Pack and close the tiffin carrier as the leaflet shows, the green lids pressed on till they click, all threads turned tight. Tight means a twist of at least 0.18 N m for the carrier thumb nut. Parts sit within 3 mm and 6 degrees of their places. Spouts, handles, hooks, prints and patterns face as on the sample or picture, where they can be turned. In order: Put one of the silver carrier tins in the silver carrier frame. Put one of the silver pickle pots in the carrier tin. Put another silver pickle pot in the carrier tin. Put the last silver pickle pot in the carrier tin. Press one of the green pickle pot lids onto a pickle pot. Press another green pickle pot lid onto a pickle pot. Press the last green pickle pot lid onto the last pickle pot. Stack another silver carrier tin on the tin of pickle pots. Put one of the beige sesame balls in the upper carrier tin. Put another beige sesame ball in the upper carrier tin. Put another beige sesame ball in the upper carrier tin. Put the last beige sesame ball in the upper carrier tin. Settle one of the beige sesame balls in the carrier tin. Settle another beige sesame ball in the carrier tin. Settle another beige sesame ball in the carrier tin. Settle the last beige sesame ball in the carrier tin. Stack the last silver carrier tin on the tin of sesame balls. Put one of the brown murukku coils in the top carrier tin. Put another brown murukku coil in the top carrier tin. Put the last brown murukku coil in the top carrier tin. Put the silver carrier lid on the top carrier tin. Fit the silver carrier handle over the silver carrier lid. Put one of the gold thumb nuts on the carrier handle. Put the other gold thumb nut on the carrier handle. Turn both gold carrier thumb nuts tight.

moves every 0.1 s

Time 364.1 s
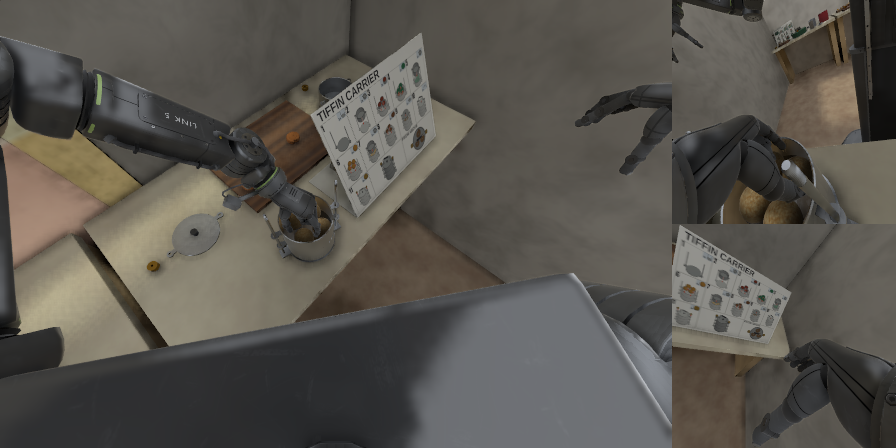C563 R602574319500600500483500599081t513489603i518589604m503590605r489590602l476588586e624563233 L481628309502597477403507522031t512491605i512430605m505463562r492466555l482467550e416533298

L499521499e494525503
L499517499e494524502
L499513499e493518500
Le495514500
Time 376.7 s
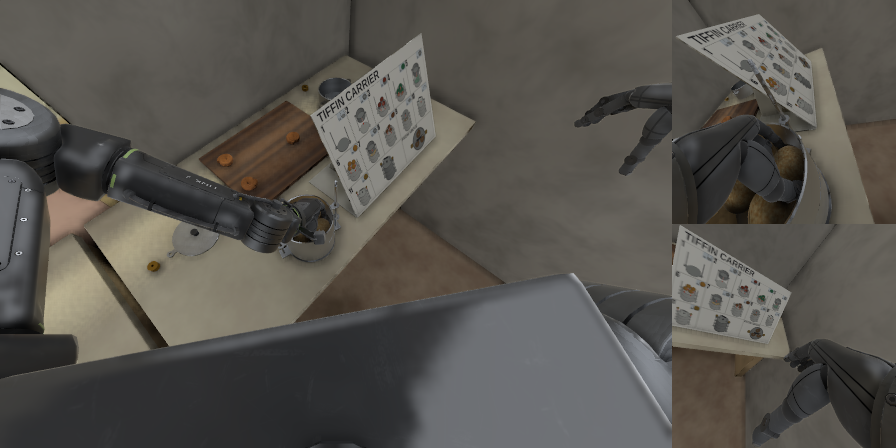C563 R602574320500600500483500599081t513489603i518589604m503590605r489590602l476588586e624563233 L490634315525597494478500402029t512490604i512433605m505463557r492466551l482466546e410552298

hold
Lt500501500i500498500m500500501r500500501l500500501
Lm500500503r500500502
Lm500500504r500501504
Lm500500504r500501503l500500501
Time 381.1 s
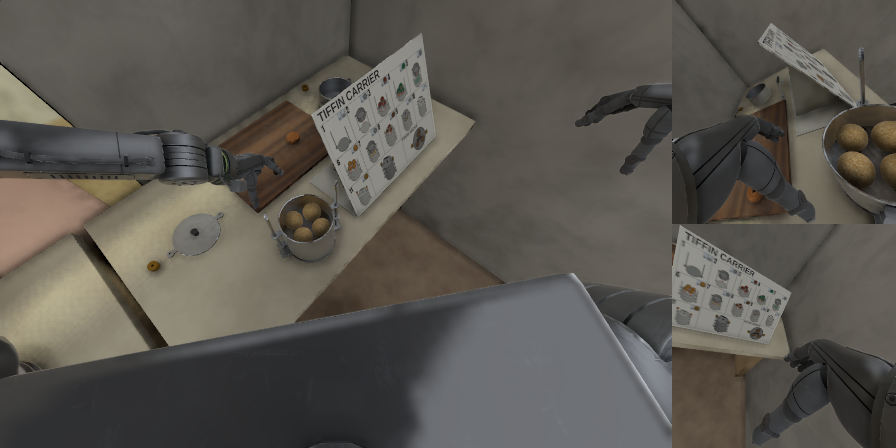C563 R603573320500600500483500599081t513489603i518589604m503590605r489590602l476588586e625563233 L458620334517598492460500408081t512511603i520411604m505410605r492467555l482467550e389537280

L432505534503512504500e487503485
L431505530504512505500e481518480
L429505518504512505500e472534468
L427506503504512504500e470537461
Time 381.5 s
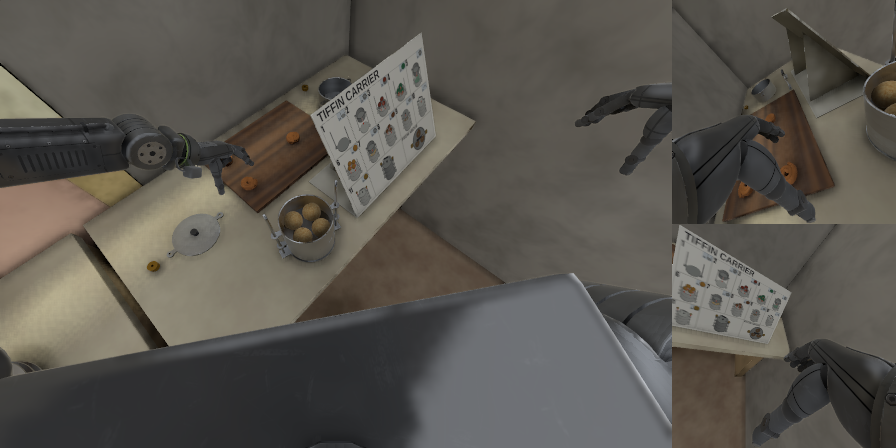C563 R602574319500600500483500599081t513489603i518589604m503590605r489590602l476588586e624563232 L437622343511599493449500414081t512511603i520411604m505410605r492467555l482467550e384541274

L427507485504513504500
L430507472504513504500
L433507463504512504500
L435507459503512504500
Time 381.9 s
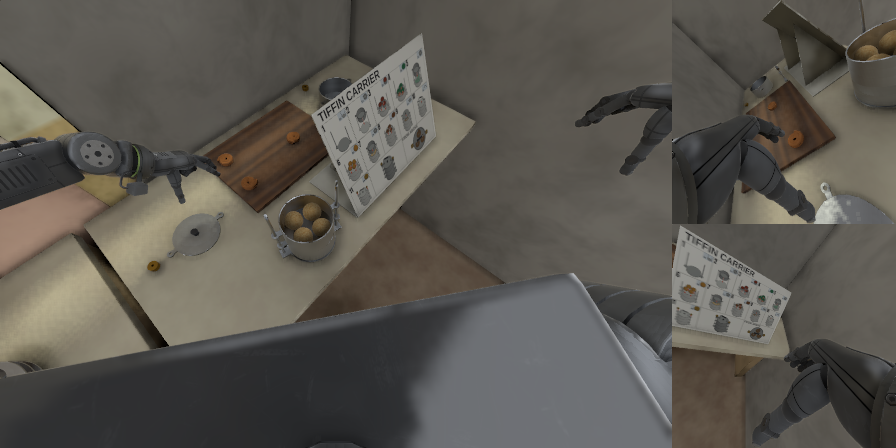C563 R603574319500600500483500599081t513489603i518589604m503590605r489590602l476588586e625563233 L416624336507600496439501421081t512511603i520411604m505410605r492467555l482467550e375550259

L436507457503512504500
L437508457503512504500
L439507458503511504500
L443507461502510504500
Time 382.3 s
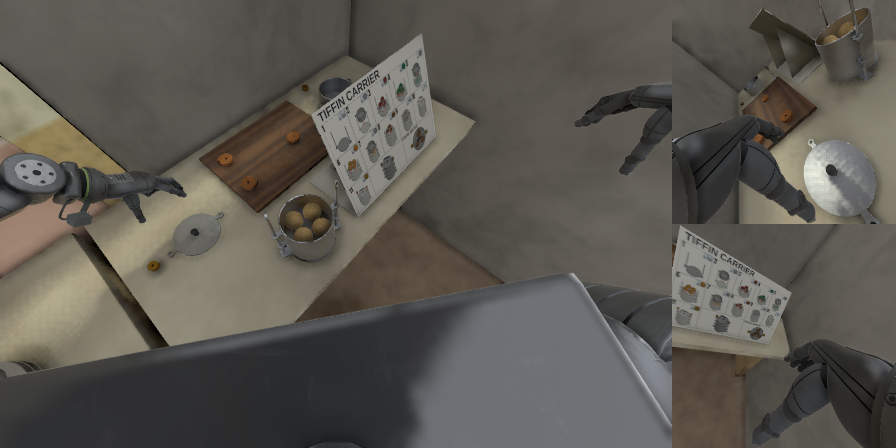C563 R603574320500600500483500599081t513489603i518589604m503590605r489590602l476588586e625563233 L397626324503600499430501429081t512511603i520411604m505410605r492467555l482467550e371554243

L452505467502509503500
L463504475501507502500
L477502484
hold
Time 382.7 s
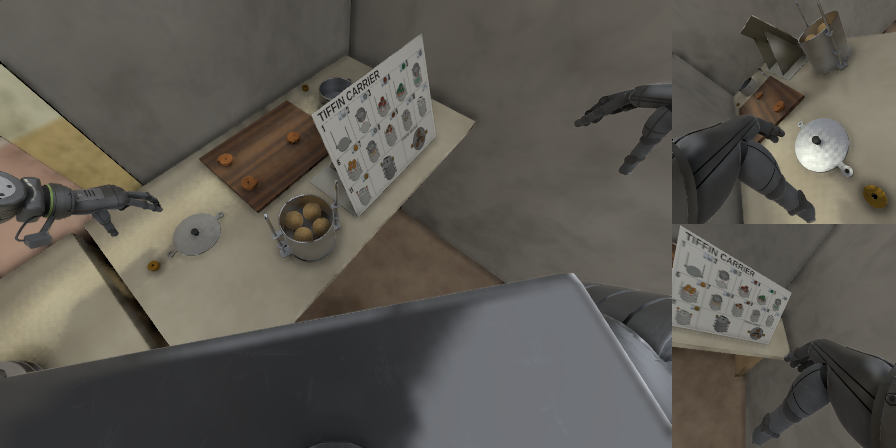C563 R603574320500600500483500599081t513489603i518589604m503590605r489590602l476588586e625563233 L385628317501600500425501434081t512511603i520411604m505410605r492467555l482467550e370555236

L496500496500501501500
hold
hold
hold
hold
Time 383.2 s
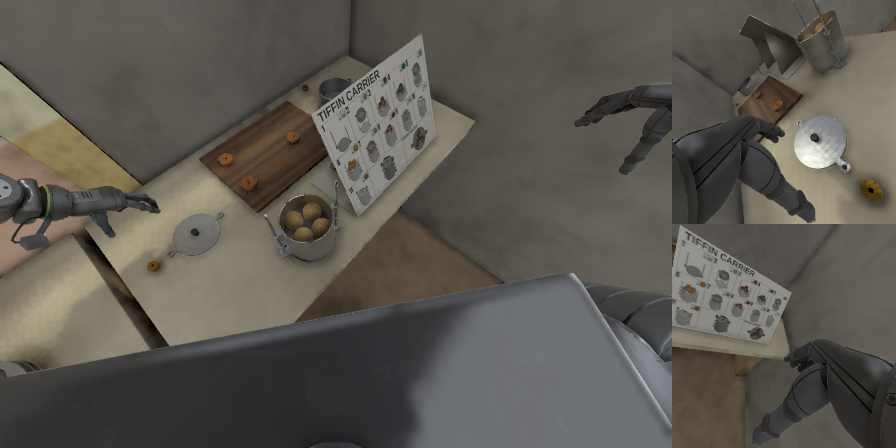C563 R603574320500600500483500599081t513489603i518589604m503590605r489590602l476588586e625563233 L385628316500600500425500434081t512511603i520411604m505410605r492467555l482467550e370555235

hold
L501499499
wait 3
B502497497
B509490486
B519479472
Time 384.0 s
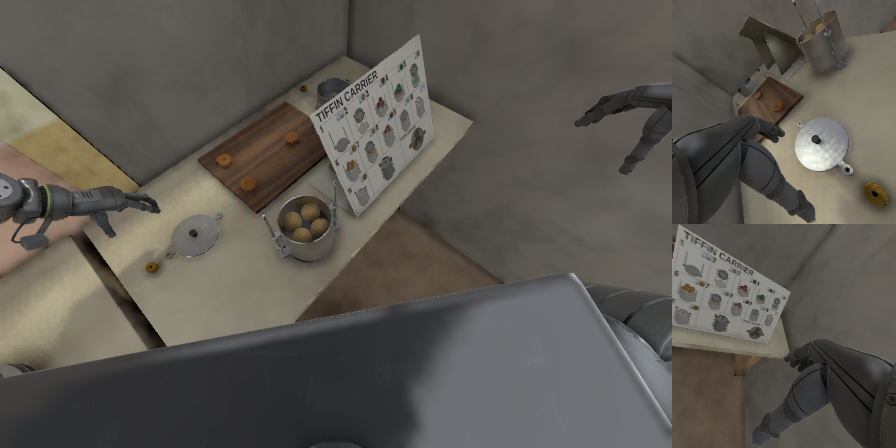C562 R603573320501600500483500599081t513489603i518589604m503590605r489590602l476588586e626563234 L385628317501600500425501434081t512511603i520411604m505410605r492467555l482467550e371555237

B529468457
B535459447
B539454440
L502499501 B540452439
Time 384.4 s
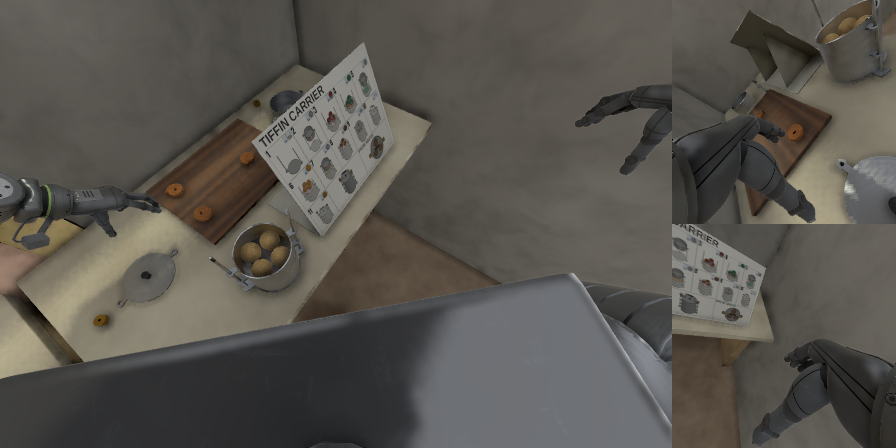C563 R603574320500600500483500599081t513489603i518589604m503590605r489590602l476588586e625563232 L385628316500600500425500434081t512511603i520411604m505410605r492467555l482467550e370555235

B539454441
B534460447
B527469458
B518479472
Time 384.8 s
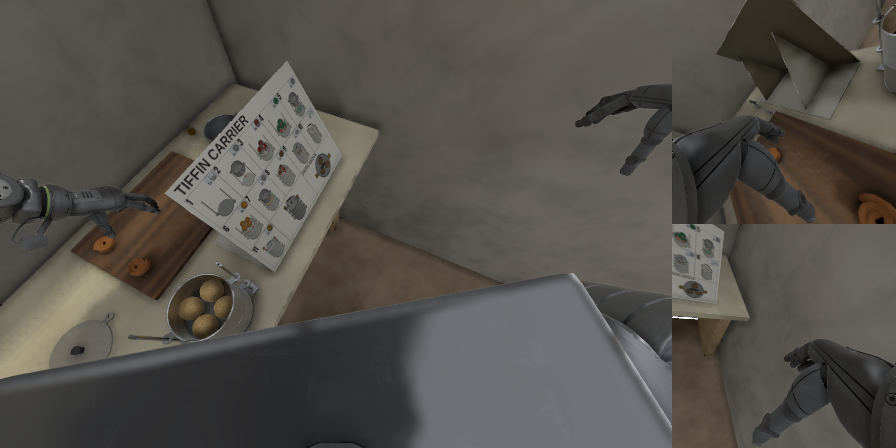C563 R602574319500600500483500599081t513489603i518589604m503590605r489590602l476588586e624563231 L384627315500600500425500434081t512511603i520411604m505410605r492467555l482467550e368555233

B509490486
B508497490
B516498484
B530494470
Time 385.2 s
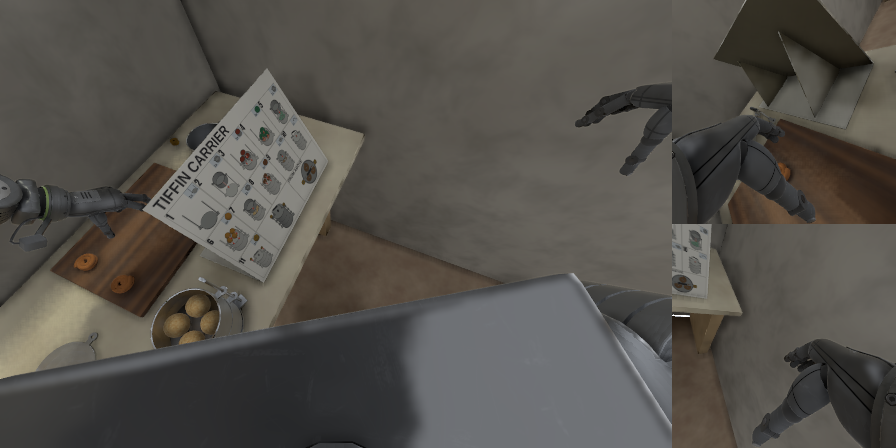C562 R602573320500600501483499599081t513489603i518589604m503590605r489590602l476588586e625564235 L385627317500600501425501434081t512511603i520411604m505410605r492467555l482467550e370555237

L502502506 B542491458
B552488449
B557487443
B558486441
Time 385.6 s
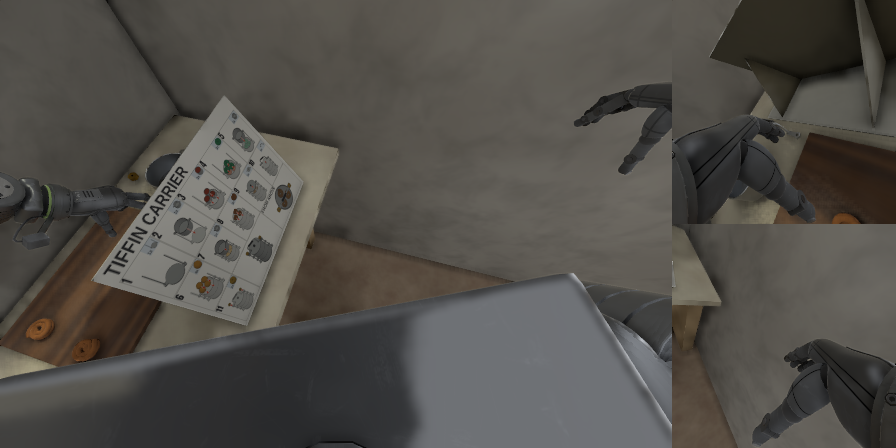C563 R603574320500600500483500599081t513489603i518589604m503590605r489590602l476588586e625563233 L385628316500600500425500434081t512511603i520411604m505410605r492467555l482467550e370555235

B555487444
B550488450
B541491458
B530493469
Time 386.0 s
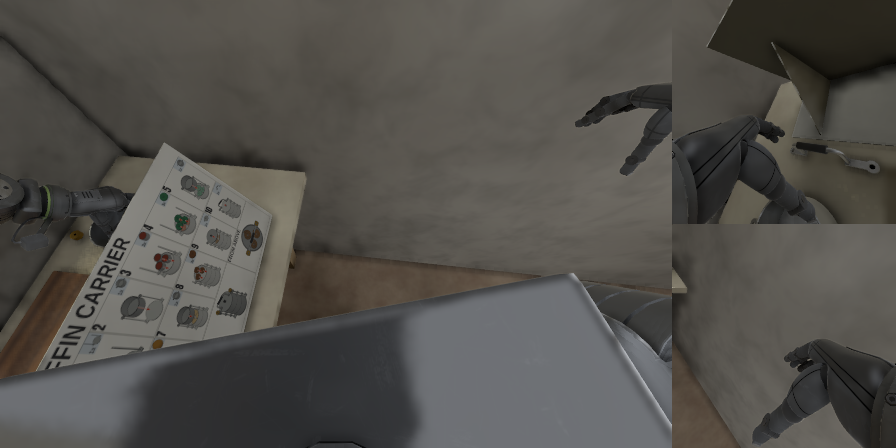C563 R603574319500600500483500599081t513489603i518589604m503590605r489590602l476588586e625563231 L385628316500600500425500434081t512511603i520411604m505410605r492467555l482467550e370555234

B516496483
hold
hold
hold
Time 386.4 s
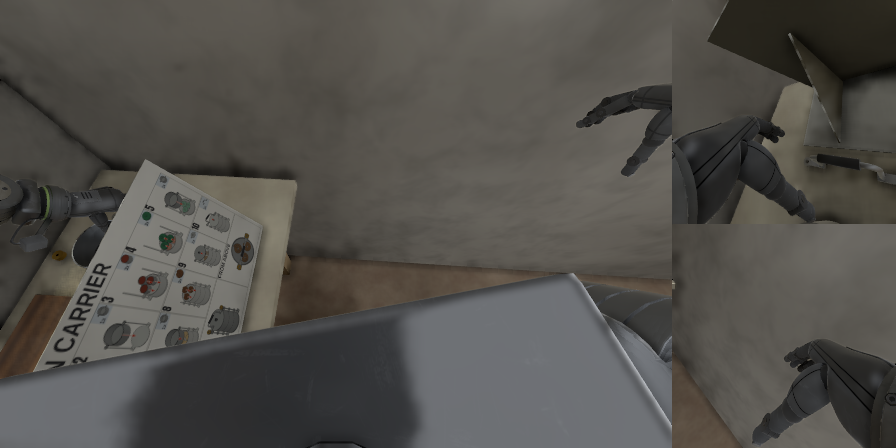C563 R603573319500600500483500599081t513489603i518589604m503590605r489590602l476588586e624564232 L385627316500600500425500434081t512511603i520411604m505410605r492467555l482467550e369555234

hold
hold
hold
hold
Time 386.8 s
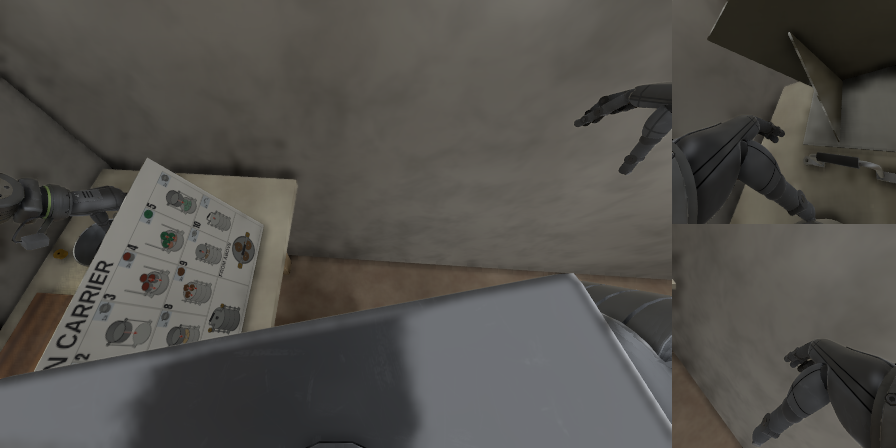C563 R603574320500600500483500599081t513489603i518589604m503590605r489590602l476588586e625563233 L385628316500600500425500434081t512511603i520411604m505410605r492467555l482467550e370555235

hold
R500499498 L497492497t500497501i500506501m500503500
L492487497t500495501i500507501m500505500
L477491494m500505500
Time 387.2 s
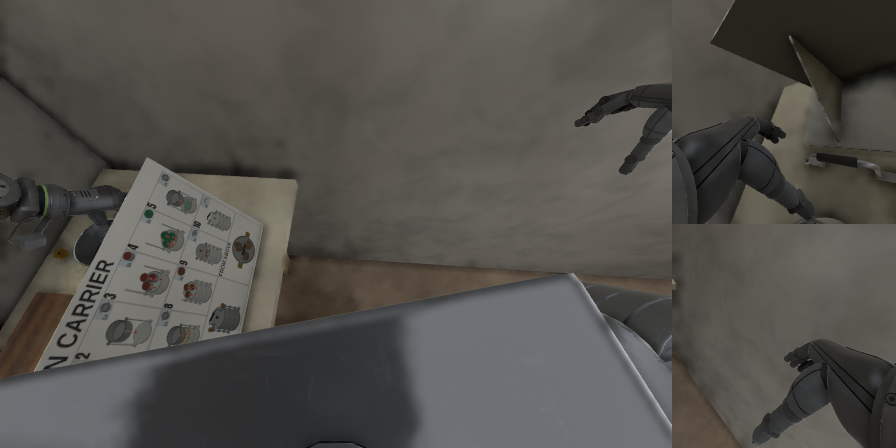C563 R603574320500600500483500599081t513489603i518589604m503590605r489590602l476588586e625563233 L384626316500600500425500434081t512508604i520416605m505413605r492467555l482467550e369555235

L462500490500499500500t500495501m500505500
L448511486t500492502i500504501
L441517484t500499500i500500501
L440520484500499500500i500499500
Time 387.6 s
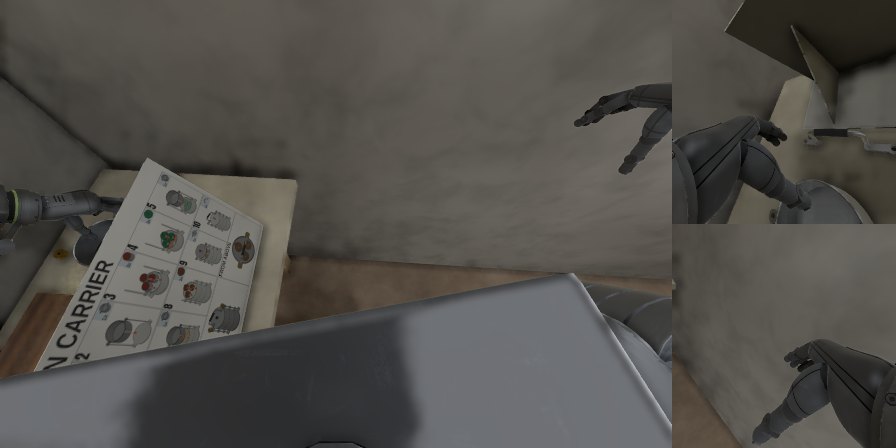C563 R603574320500600500483500599081t513489603i518589604m503590605r489590602l476588586e625563233 L371628313501600500425500434071t512502605i520419606m505417605r492467555l482467550e369555234

L445520485
L459518489
L474515492
L486511495
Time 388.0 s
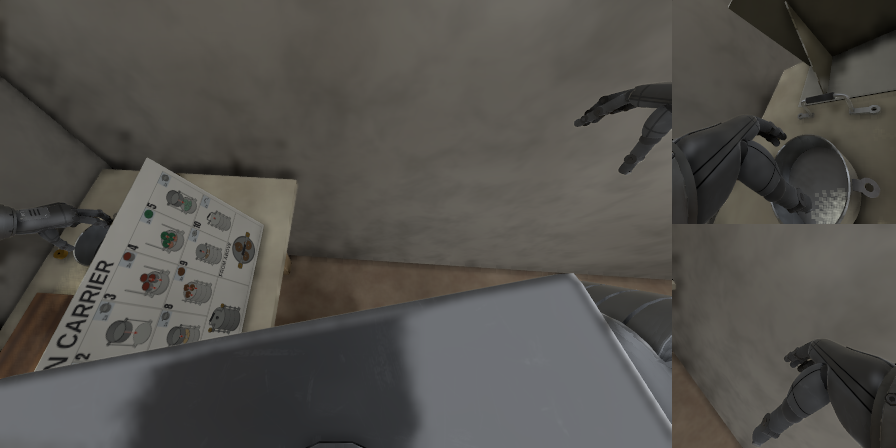C563 R603574320500600500483500599081t513489603i518589604m503590605r489590602l476588586e625563233 L357634310501600500426501433074t512504604i520417605m505418605r492467555l482467550e370558239

L493508497500499501500
hold
L498503499
hold
